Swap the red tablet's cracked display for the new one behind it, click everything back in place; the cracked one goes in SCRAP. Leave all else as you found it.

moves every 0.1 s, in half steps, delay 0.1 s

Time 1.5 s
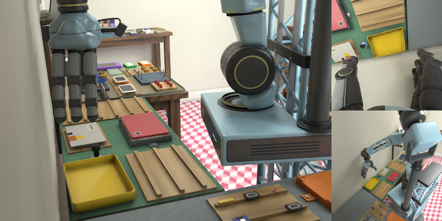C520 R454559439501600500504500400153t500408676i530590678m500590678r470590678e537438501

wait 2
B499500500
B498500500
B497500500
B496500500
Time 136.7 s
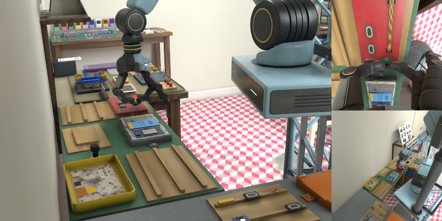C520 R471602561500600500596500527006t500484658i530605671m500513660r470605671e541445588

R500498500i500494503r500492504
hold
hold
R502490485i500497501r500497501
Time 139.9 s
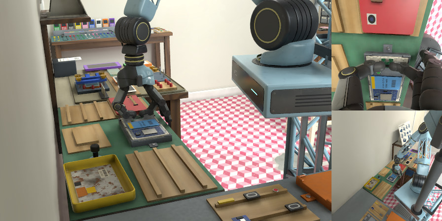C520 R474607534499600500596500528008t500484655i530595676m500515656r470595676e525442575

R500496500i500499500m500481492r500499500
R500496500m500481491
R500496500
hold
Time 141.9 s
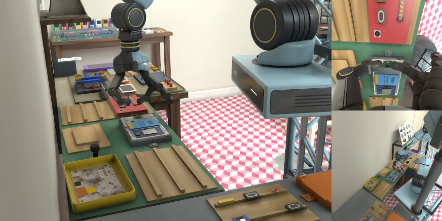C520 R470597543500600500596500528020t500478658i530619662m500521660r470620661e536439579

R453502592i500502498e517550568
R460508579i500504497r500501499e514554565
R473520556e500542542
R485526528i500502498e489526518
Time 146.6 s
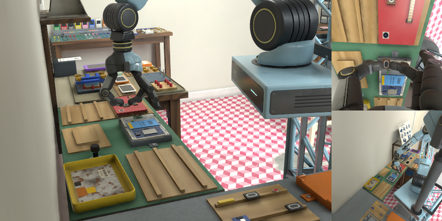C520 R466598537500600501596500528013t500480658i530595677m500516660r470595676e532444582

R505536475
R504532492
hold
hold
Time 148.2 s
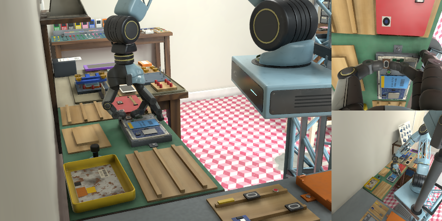C520 R467605532501600500596499528013t500480658i530596676m500516660r470598675e523447580

Rt500502499m500497499r500498501
R500500500t500500499i500501500m500499500r500500501
R500498500t500499500i500500501m500501500r500499500
Ri500499500r500499500
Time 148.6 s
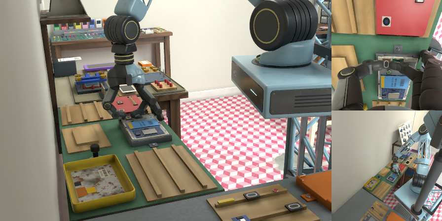C520 R467605532500600500596500528013t500480658i530596676m500516661r470598675e523447580

R500494500t500498500i500499500m500502500r500500499
R500488500t500498500i500501499m500502500r500499500
R499470504t500497500i500500499m500504500
R496454514i500505497r500505498e540482508
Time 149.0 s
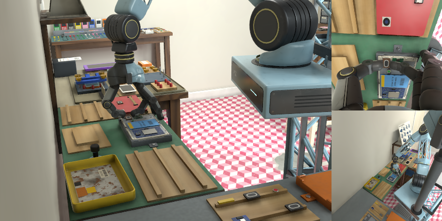C520 R467604532500600500596500528016t500479658i530596676m500517661r470598674e525446580

R488458548t500499500i500516491r500516491
R477474582i500520488r500519488
R470490606i500519488r500518488
R471498609i500514490r500512492
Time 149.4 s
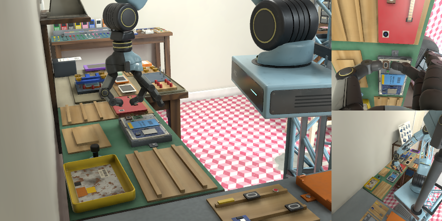C520 R465596541500600500596500528021t500477658i530609669m500521661r470610668e534444584

R471500609i500509493r500508494
R472500607i500505496r500504496e527532546
R475504594i500502498e525544553
R479510580i500502498r500505496e527564567
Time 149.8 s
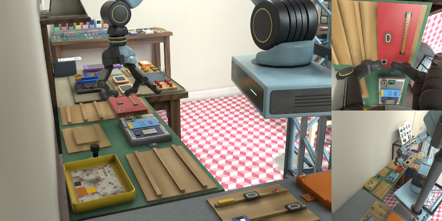C520 R459596564500600499596500528021t500477658i530623659m500521661r470621660e540450594

R485520553r500505496e517560555
R492528528e499540532
R495522506
hold
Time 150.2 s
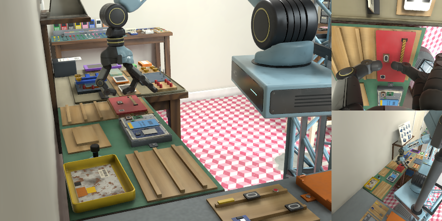C520 R456600576500600499596500528021t500477658i530624657m500521661r470624658e544462605

hold
hold
R500500500
hold
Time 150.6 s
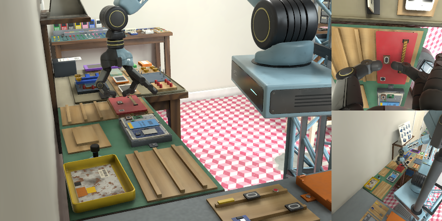C520 R456601576500600500596500528021t500477658i530625657m500521661r470625657e543462605

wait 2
R500514500
R500528500
R500530500
R500520500
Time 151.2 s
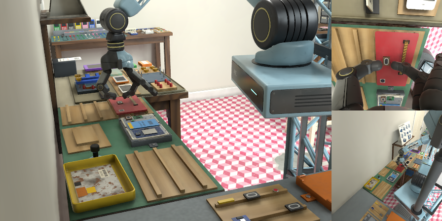C520 R456604576500600500596500528021t500477658i530625657m500521661r470625657e542463606

hold
R500502500
R500500500
hold
Rt500502500m500498499
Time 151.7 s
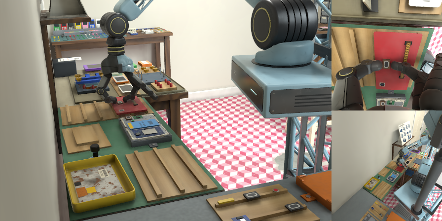C520 R456607576500600500596500528021t500477658i530625657m500521661r470625657e541465606

Rt500505500m500494499
hold
Rt500504500m500495500
Rt500501500m500499500
Rt500500499i500499501m500497499r500499501
Rt500502498i500494505m500494497r500496504
Ri500493506m500493496r500492506
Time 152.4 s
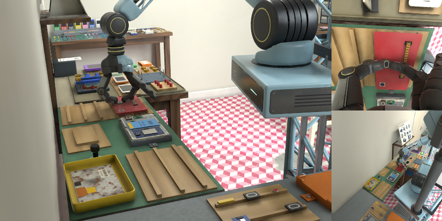C520 R456606576500600500596500528013t500481658i530625657m500516660r470625657e541465606

Rt500505498i500493506m500493497r500492507
R500496500i500492506r500492506
R500492500i500492506m500493497r500492506
R500486500i500492506r500492506
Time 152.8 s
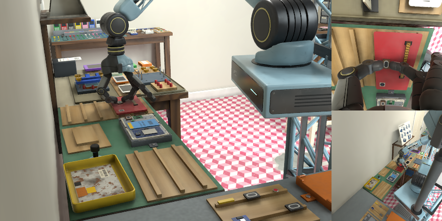C520 R456606576500600500596500528013t500480658i530617664m500516660r470617664e541464606

R500482500i500492505r500492505
R500478500i500492505r500492505
R500478500r500496503
R500486500i500494503r500495503
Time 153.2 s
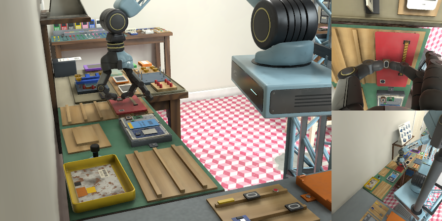C520 R455603576500600500596500528013t500480658i530606671m500516660r470606671e542462605

hold
Ri500495502r500500499
Ri500495502r500500499
R503496497i500495502r500498501
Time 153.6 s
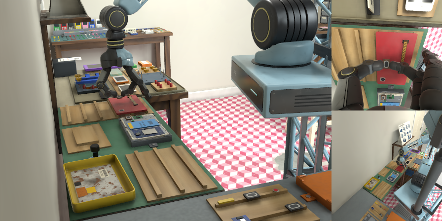C520 R455601576500600500596500528013t500480658i530600674m500516660r470602674e543461605

R513480481i500496502r500494503
R526466461e519470481
R543472434e517462474
R556490418r500497501e507460469
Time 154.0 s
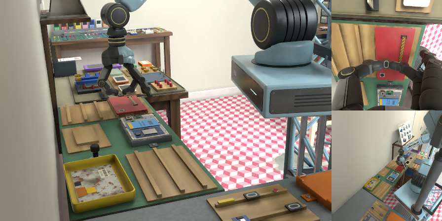C520 R458597573500600500596500528013t500480658i530595676m500516660r470598675e545458603

R563500407e500458465
R565500405e497462463
R563500405
R560502408
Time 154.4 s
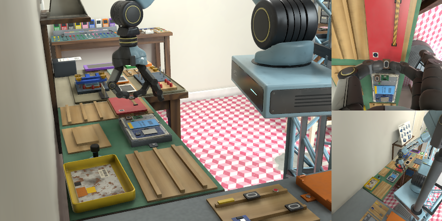C520 R470596555499600500596501528013t500480658i530595676m500516660r470595676e546449595

R551514421499498498500
R542528439
R523538466
R509538487e470524511
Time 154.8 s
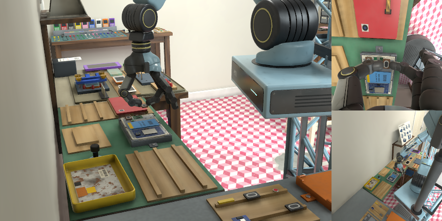C520 R481599538500600501596500528013t500480658i530595676m500516660r470595676e541444587

R502524499e484522515
Re496510508
hold
hold
